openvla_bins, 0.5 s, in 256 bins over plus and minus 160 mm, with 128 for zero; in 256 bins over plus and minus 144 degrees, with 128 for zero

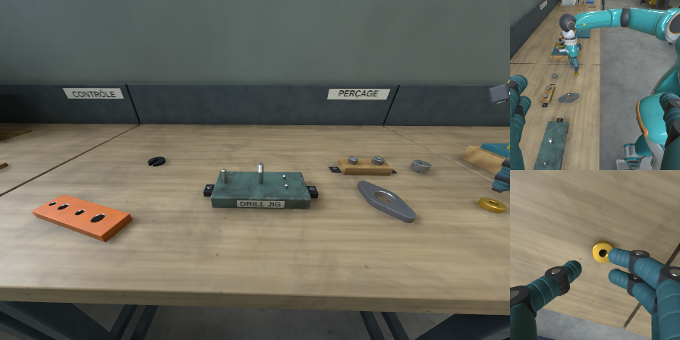R 401 16 266, -1 85 52, 93 -19 32, 26, tips 0 -22 144, 12 21 145, -12 21 145. L -73 -212 -13, 92 33 21, -1 57 -82, 126, tips 0 75 145, 12 -74 147, -12 -74 147. Base. Head 0 32. Camera 1064, 0 -85 -53

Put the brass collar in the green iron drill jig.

132 136 134 128 128 128 79 128 123 129 128 133 129 128 133 129 128 128 128 128 128 128 255 128 128 128 128 128 128 128 128 128 128 128 128 128 128
